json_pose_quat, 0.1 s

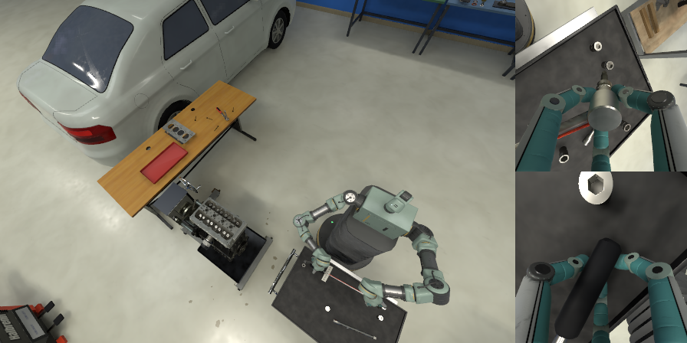R 494 -178 846, 9 0 -100, -100 0 -9, 32, tips 0 -25 147, 21 12 146, -21 12 146. L 505 167 1033, 1 49 -87, 1 87 49, 15, tips 0 22 145, 12 -7 145, -9 -5 145. Base. Camera 783 -302 2515, -36 -35 -87, -58 81 -9
{"right": {"position": [0.494, -0.178, 0.846], "rotation": [0.031, -0.706, 0.707, -0.031], "gripper": 0.032, "thumb": [0.000, -0.025, 0.147], "index": [0.021, 0.012, 0.146], "middle": [-0.021, 0.012, 0.146]}, "left": {"position": [0.505, 0.167, 1.033], "rotation": [0.005, 0.006, 0.968, 0.251], "gripper": 0.015, "thumb": [0.000, 0.022, 0.145], "index": [0.012, -0.007, 0.145], "middle": [-0.009, -0.005, 0.145]}, "base": [0.000, 0.000, 0.000]}

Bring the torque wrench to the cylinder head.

{"right": {"position": [0.494, -0.178, 0.845], "gripper": 0.018, "thumb": [0.000, -0.026, 0.147], "index": [0.011, 0.006, 0.146], "middle": [-0.011, 0.006, 0.146]}, "left": {"position": [0.505, 0.167, 1.035], "rotation": [0.006, 0.006, 0.968, 0.251], "gripper": 0.000, "thumb": [-0.001, -0.001, 0.133], "index": [-0.015, 0.012, 0.122], "middle": [0.013, 0.011, 0.127]}}
